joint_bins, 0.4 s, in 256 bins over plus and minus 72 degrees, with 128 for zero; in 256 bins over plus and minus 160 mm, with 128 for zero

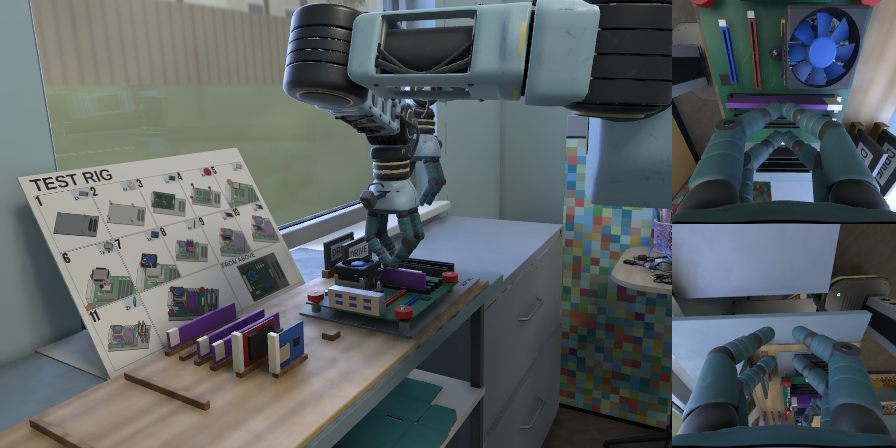R joints 98 55 -103 95 -80 78 39, 505 -249 135, 0 13 -99, -100 2 0, 17, tips 19 -17 131, 19 16 132, -19 17 131, -19 -17 131. L joints 96 16 -108 96 -86 73 80, 427 4 82, 0 0 -100, 100 2 0, 0, tips 19 4 131, 19 -9 131, -19 -8 131, -19 5 131. Torso joints 680. Base. Camera -4 783 342, 56 -80 -22, -82 -56 -5

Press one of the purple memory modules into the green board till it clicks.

128 128 128 127 128 128 128 39 128 128 128 128 128 128 128 128 128 128 128 128 127 128 127 128 127 127 128 0 128 127 128 128 129 128 128 130 127 128 126 127 128 128 128 128
